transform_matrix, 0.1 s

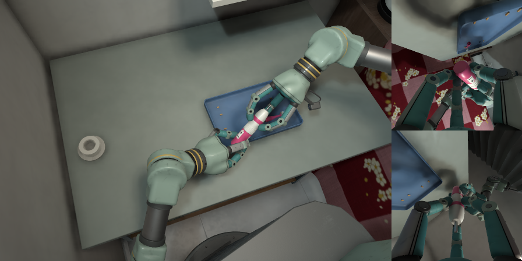R 413 -209 957, -10 78 -62, -29 57 77, 23, tips 0 -18 146, 16 9 146, -19 12 146. L 390 -151 919, -5 -90 -44, 99 2 -16, 14, tips 0 35 146, 2 -3 144, -5 -2 146. Camera 228 127 1616, 34 -26 -91, -54 -84 4
right matrix: -0.950 -0.294 -0.105 0.413 -0.263 0.571 0.778 -0.209 -0.169 0.767 -0.619 0.957; gripper: 0.023; thumb: 0.000 -0.018 0.146; index: 0.016 0.009 0.146; middle: -0.019 0.012 0.146
left matrix: -0.155 0.987 -0.050 0.390 0.443 0.024 -0.896 -0.151 -0.883 -0.161 -0.441 0.919; gripper: 0.014; thumb: 0.000 0.035 0.146; index: 0.002 -0.003 0.144; middle: -0.005 -0.002 0.146

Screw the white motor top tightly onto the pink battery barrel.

right matrix: -0.949 0.298 -0.105 0.414 0.109 0.622 0.775 -0.209 0.296 0.724 -0.623 0.958; gripper: 0.009; thumb: 0.000 -0.007 0.142; index: 0.001 0.004 0.139; middle: -0.007 0.003 0.140
left matrix: -0.137 0.990 -0.012 0.389 0.449 0.052 -0.892 -0.151 -0.883 -0.127 -0.452 0.918; gripper: 0.027; thumb: 0.000 0.009 0.135; index: -0.024 0.014 0.120; middle: 0.024 0.014 0.119
